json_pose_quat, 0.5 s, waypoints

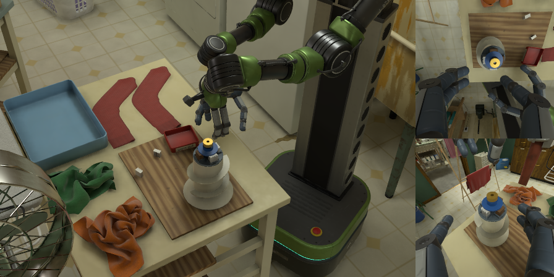R 548 -77 239, 80 37 -47, 42 -91 0, 115, tips 0 -67 146, 12 66 146, -12 66 146. L 633 -38 314, 0 0 -100, -48 -88 0, 55, tips 0 36 145, 12 -35 146, -12 -35 146. Base. Camera 1493 620 1309, -56 -44 -70, -62 79 0
{"right": {"position": [0.548, -0.077, 0.239], "rotation": [0.110, -0.837, -0.185, -0.503], "gripper": 0.115, "thumb": [0.000, -0.067, 0.146], "index": [0.012, 0.066, 0.146], "middle": [-0.012, 0.066, 0.146]}, "left": {"position": [0.633, -0.038, 0.314], "rotation": [0.000, 0.968, -0.249, -0.001], "gripper": 0.055, "thumb": [0.000, 0.036, 0.145], "index": [0.012, -0.035, 0.146], "middle": [-0.012, -0.035, 0.146]}, "base": [0.000, 0.000, 0.000]}

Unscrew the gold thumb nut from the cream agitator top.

{"right": {"position": [0.549, -0.077, 0.220], "rotation": [0.110, -0.837, -0.185, -0.502]}, "left": {"position": [0.634, -0.038, 0.295]}, "base": [0.000, 0.000, 0.001]}
